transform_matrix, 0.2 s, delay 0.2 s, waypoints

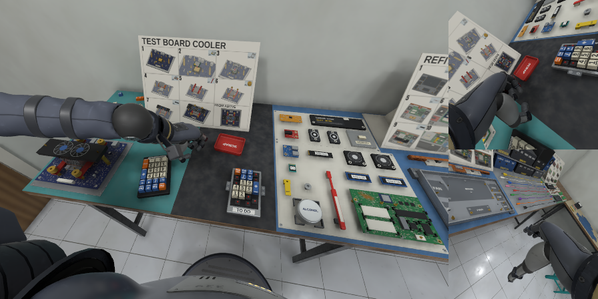R 109 -700 1008, 0 0 -100, 53 -85 0, 96, tips 15 -12 123, 21 106 124, 4 106 125, -13 107 122, -28 104 102. L 424 156 910, 0 -1 -100, -82 57 -1, 11, tips 17 -28 106, 18 -65 107, 6 -43 74, -10 -40 66, -21 -39 59. Base. Camera 124 12 1336, 61 10 -78, 16 -99 0
right matrix: 0.849 0.529 -0.001 0.109 0.529 -0.849 0.001 -0.700 0.000 -0.001 -1.000 1.008; gripper: 0.096; thumb: 0.015 -0.012 0.123; index: 0.021 0.106 0.124; middle: 0.004 0.106 0.125; ring: -0.013 0.107 0.122; little: -0.028 0.104 0.102
left matrix: -0.565 -0.825 0.004 0.424 -0.825 0.565 -0.011 0.156 0.007 -0.009 -1.000 0.910; gripper: 0.011; thumb: 0.017 -0.028 0.106; index: 0.018 -0.065 0.107; middle: 0.006 -0.043 0.074; ring: -0.010 -0.040 0.066; little: -0.021 -0.039 0.059
base: 0.000 0.000 0.000

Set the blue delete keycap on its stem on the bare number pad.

right matrix: 0.846 0.533 0.001 0.109 0.533 -0.846 0.000 -0.700 0.000 0.001 -1.000 1.007
left matrix: -0.003 -1.000 0.005 0.461 -1.000 0.003 0.000 0.276 0.000 -0.005 -1.000 0.910; gripper: 0.013; index: 0.017 -0.065 0.107; little: -0.021 -0.038 0.059
